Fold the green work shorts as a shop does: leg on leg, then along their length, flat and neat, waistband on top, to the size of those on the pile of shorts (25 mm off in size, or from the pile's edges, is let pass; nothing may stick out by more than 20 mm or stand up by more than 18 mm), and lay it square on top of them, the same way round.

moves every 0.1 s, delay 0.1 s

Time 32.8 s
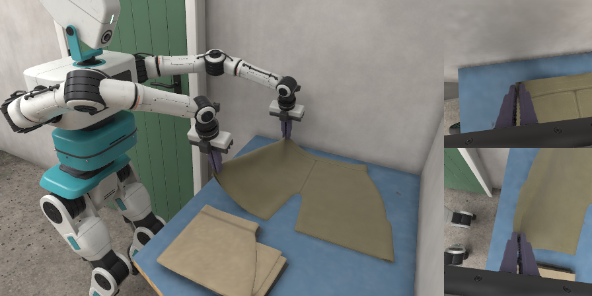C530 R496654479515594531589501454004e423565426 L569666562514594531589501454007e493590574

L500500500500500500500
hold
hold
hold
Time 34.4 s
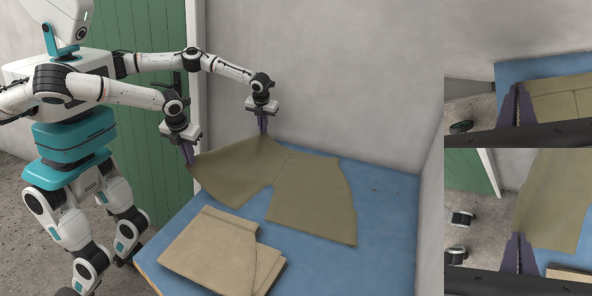C530 R467654494515594531589501454004e390565443 L540666577514594530589501454006e461590591

B456500500
B467500500
R501501499500500501500 B480500501
B492500501
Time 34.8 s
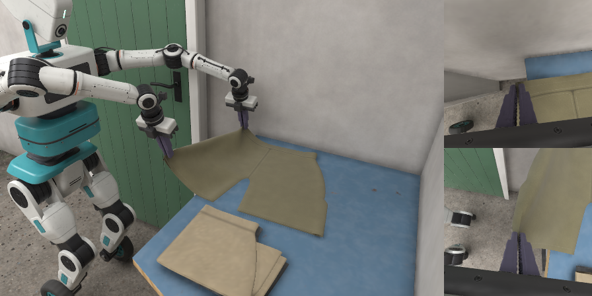C530 R450654503515594531589500454004e377565451 L523666586515594530589501454006e447590598

hold
hold
hold
hold
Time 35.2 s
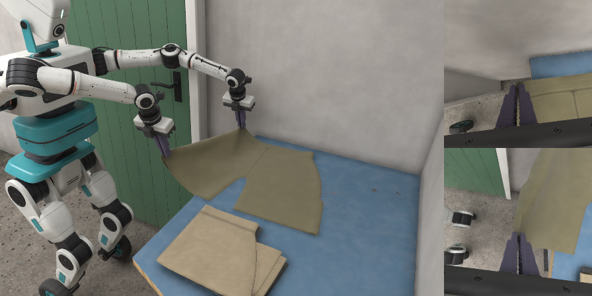C530 R450654503514594531589501455004e377565451 L523666586514594531589501455006e447590598

hold
hold
hold
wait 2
R503495498 L501498499
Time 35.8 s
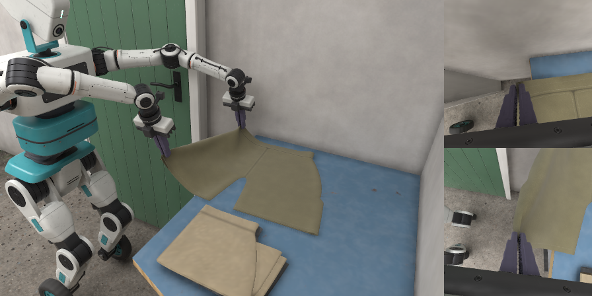C530 R450654503515594531589501455004e377565451 L523666586514594530589501454006e447590598

R506490497499500499500 L502497499499500499500
R507487496499500498500 L503496498499500498500
R509485495499500497500 L504495498499500497500
R510484494499501497500 L504495497499500497500
